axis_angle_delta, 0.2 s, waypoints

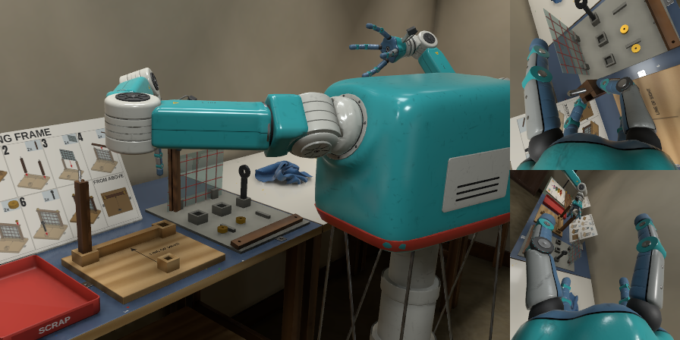R 496 -288 451, 10 99 -7, 99 -10 7, 126, tips 0 -73 123, 72 0 123, 0 72 123, -72 0 123. L 496 336 233, 34 -54 -77, -85 -52 0, 15, tips 0 12 122, 80 0 120, 0 -16 123, -81 0 120. Base. Camera -737 916 599, 79 -53 -30, -55 -84 4

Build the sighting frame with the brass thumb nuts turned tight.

right position: 0.0 0.0 0.0
left position: -1.0 2.8 -0.6; rotation: 0.02 -0.03 -1.00 13.0; gripper: 0.0; thumb: 0.0 -3.0 -2.5; index: 0.0 0.0 0.0; middle: 0.0 4.2 -4.1; ring: -0.4 0.0 -0.3
base: 0.0 0.0 0.0
